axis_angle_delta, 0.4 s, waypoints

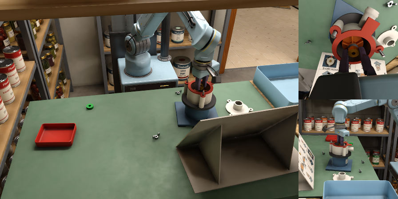R 604 161 148, 0 0 -100, -45 89 0, 24. Base. Camera 1390 -173 721, -78 14 -61, 17 98 1

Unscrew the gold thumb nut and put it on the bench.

position: 0.2 0.1 0.0; rotation: 0.00 0.00 1.00 11.7; gripper: 0.0
base: 0.0 0.0 0.0
